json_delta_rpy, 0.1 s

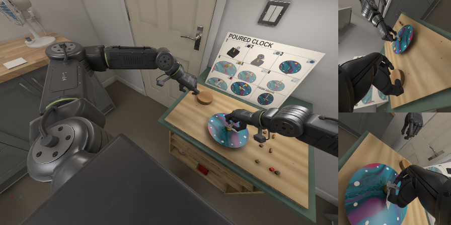R 477 -28 67, 4 3 -100, 38 92 4, 5, tips 15 26 90, 15 50 92, 6 37 54, -9 35 48, -18 35 44. L 493 204 121, 33 0 -95, -17 98 -6, 18, tips 14 -18 90, 14 -61 91, 5 -37 62, -8 -34 55, -18 -33 50. Base. Camera 113 44 503, 48 35 -80, 59 -81 0

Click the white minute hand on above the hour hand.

{"right": {"grip": 0.00}}
